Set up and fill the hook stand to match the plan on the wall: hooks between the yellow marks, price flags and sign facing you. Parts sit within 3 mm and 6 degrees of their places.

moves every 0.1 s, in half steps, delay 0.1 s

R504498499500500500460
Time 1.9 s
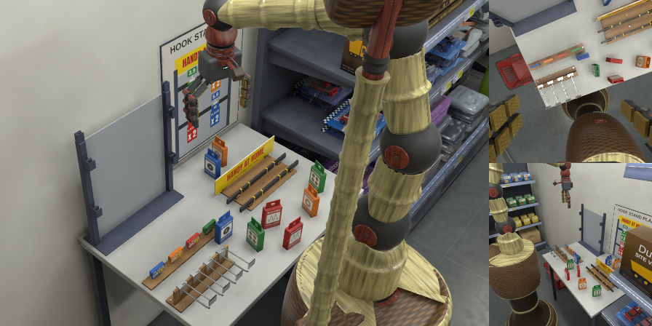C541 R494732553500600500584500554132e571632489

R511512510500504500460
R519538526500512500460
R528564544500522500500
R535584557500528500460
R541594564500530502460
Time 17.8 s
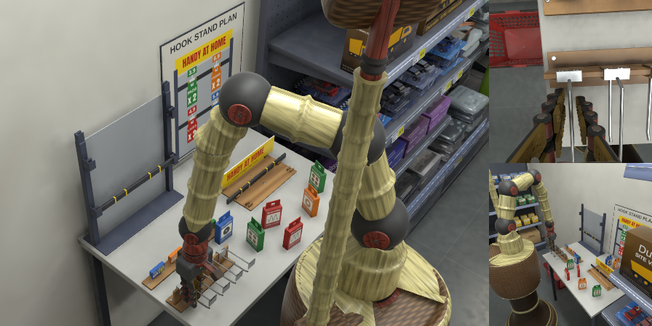C541 R482849505498600501563500578016e510679497

hold
hold
hold
hold
hold
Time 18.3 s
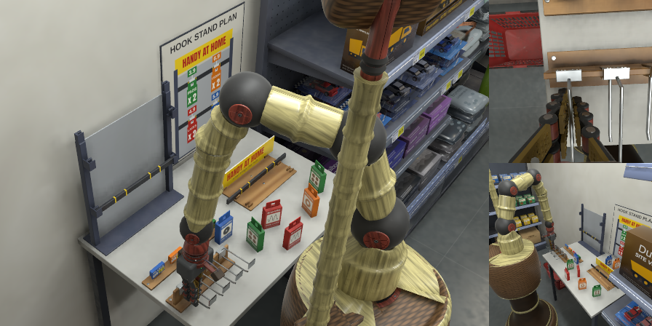C541 R483849505498600501563500578004e510679497

hold
hold
hold
R502476500
R502454500
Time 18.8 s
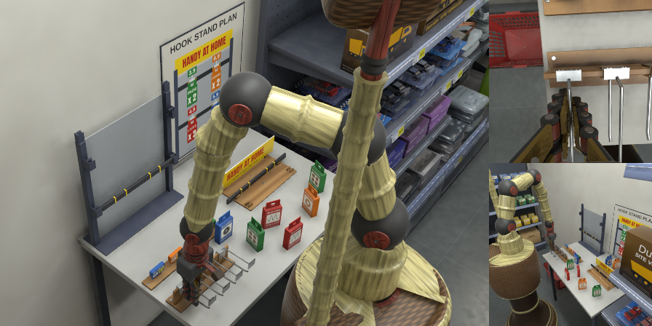C541 R483849505498600501563500578003e510679497

R502438500
R499434504
R479438530
R455444559500500498500
R439452582
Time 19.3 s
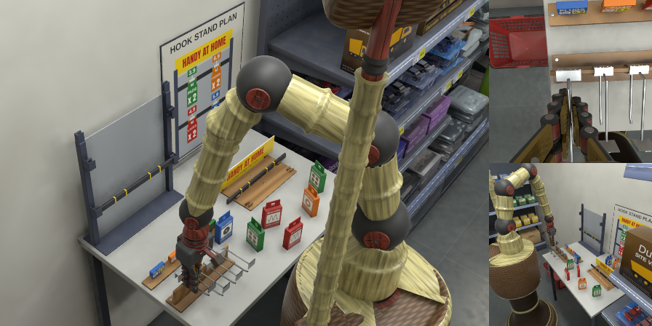C541 R481835507497600501563501578003e518668496

R432460590
R430464590
R430464590
R432464590
R432464590
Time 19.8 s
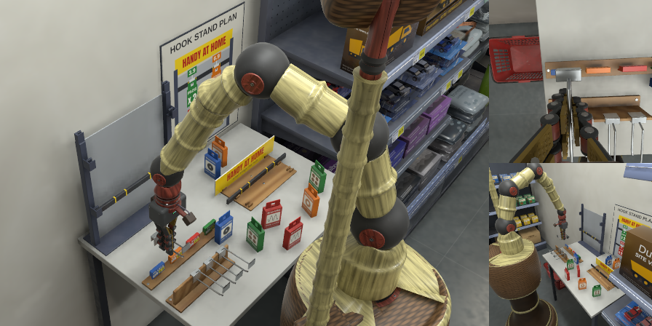C541 R462825531498600500563501578003e517668507

R432464590
R434464587
R440468580
R450472569
R464478551
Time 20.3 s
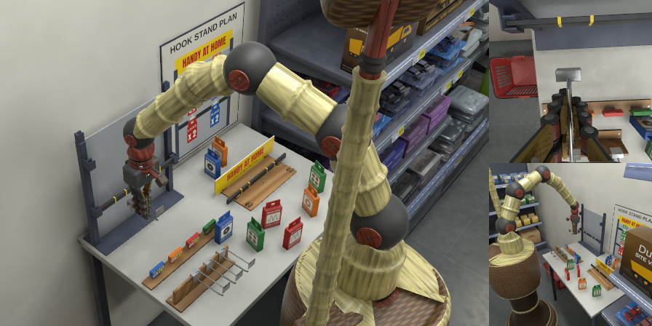C541 R443817555499600500563501578003e511674517

R476482533
R489488515
hold
hold
hold
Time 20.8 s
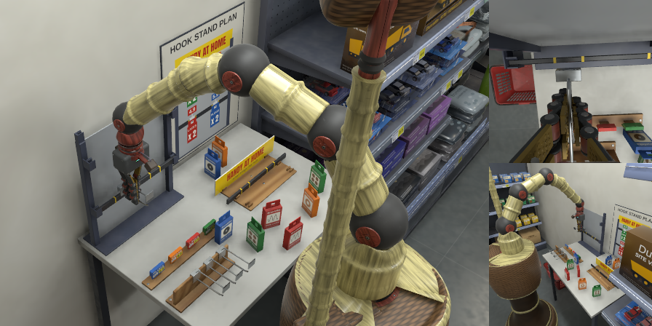C541 R436814563498600501563500578003e509677521

hold
R493506506500498502500
R487514514
R488518511499500502500
R495516505
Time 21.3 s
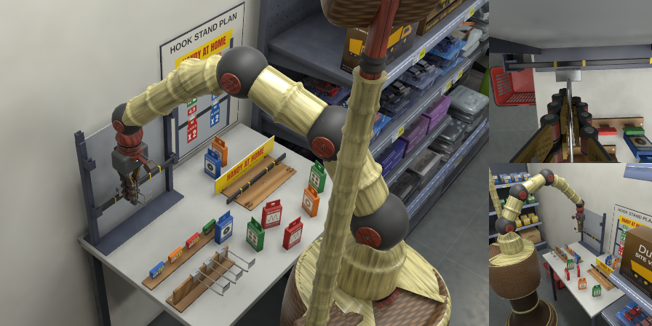C541 R435815564498600501562501578003e508680522

R499514502
R500516502
R502518500502500501500
R502520500503500503500
R502518500506500507500
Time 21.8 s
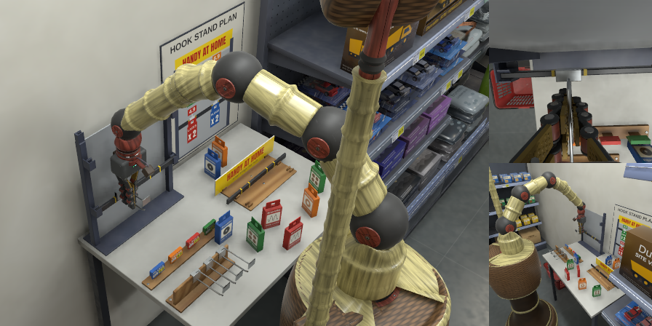C541 R433821565496600501563501578003e506684524

R504516499506500507500
R502506500503500505500
hold
hold
R502498500500500500514
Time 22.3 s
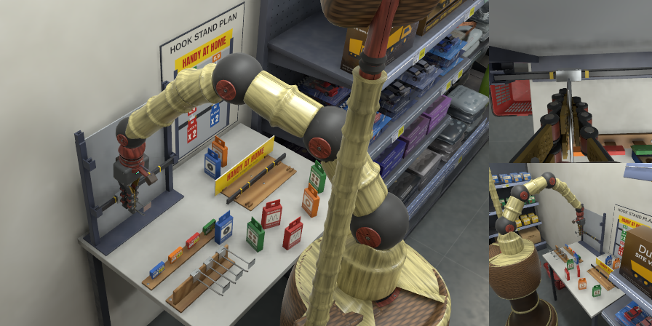C541 R433825565492600505562501578003e506684523

hold
hold
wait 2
R504498499
hold
hold
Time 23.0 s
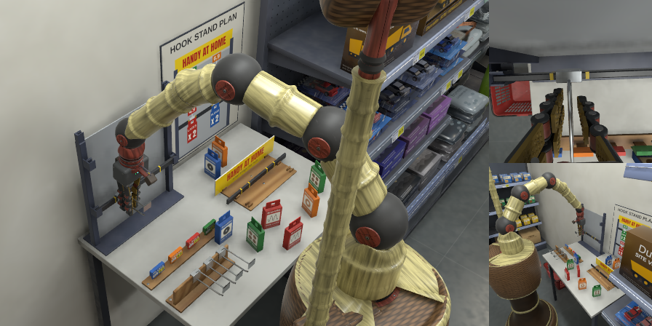C541 R433825566492600504562501578020e506684523

hold
hold
R506466499
R507434496
R509410496
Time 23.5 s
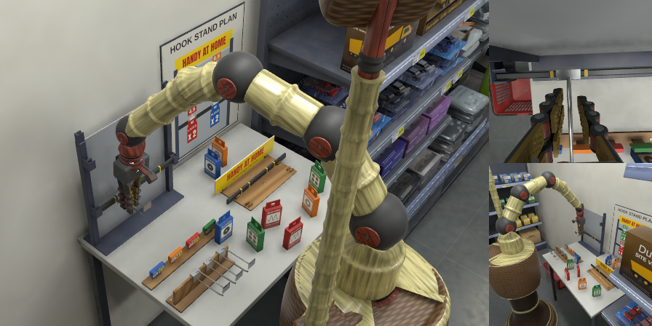C541 R433821565492600505562501578020e507683523

R514406490500500498504
R526406481
R545418468
R574454458
R596494455497500497500
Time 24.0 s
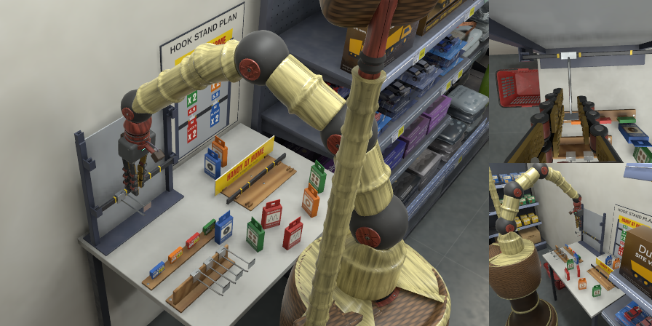C541 R441799560492600505562501578020e517667516

R607528458
R605544465497500497500
R605552467
R605552467499500496500
R606552464499500496500
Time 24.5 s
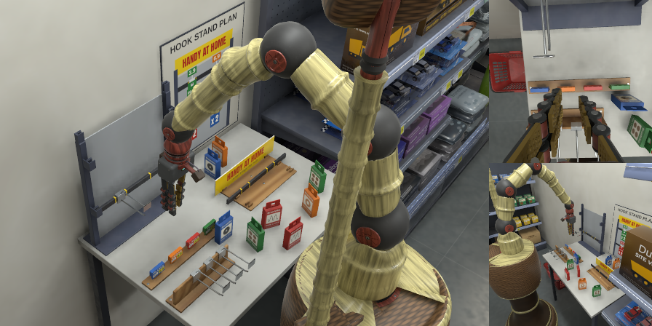C541 R469809550494600503562501578024e529659512

R606550464499500496500
R607550466499500496500
R603550467
R593546470499500496500
R580538473
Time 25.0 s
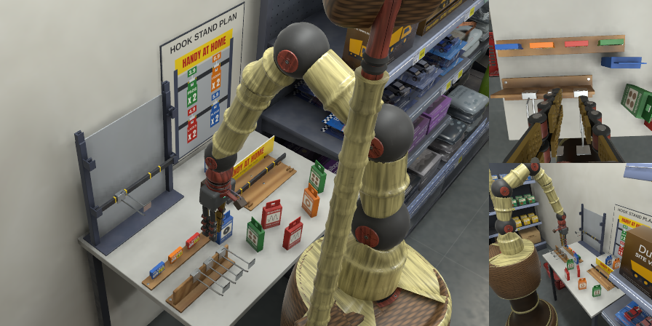C541 R497824541496600502562500578024e535659513

R559528481
R542518487
R521506495
hold
R502496500
